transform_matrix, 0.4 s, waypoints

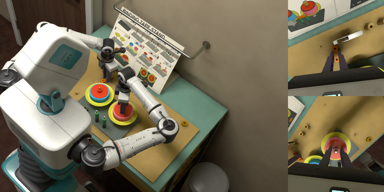R 421 -62 113, 0 0 -100, -82 -57 0, 35. L 543 167 23, 0 0 -100, -22 -98 0, 18. Base. Camera -330 -642 1574, 49 31 -82, 65 -75 11
right matrix: 0.575 -0.818 0.000 0.421 -0.818 -0.575 -0.003 -0.062 0.003 0.002 -1.000 0.113; gripper: 0.035
left matrix: 0.976 -0.216 0.001 0.543 -0.216 -0.976 0.003 0.167 0.001 -0.003 -1.000 0.023; gripper: 0.018
base: 0.000 0.000 0.000

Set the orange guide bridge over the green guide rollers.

right matrix: 0.575 -0.818 0.001 0.421 -0.818 -0.575 -0.002 -0.062 0.002 0.000 -1.000 0.130
left matrix: 0.976 -0.216 0.003 0.543 -0.217 -0.976 0.003 0.167 0.002 -0.004 -1.000 0.057; gripper: 0.008
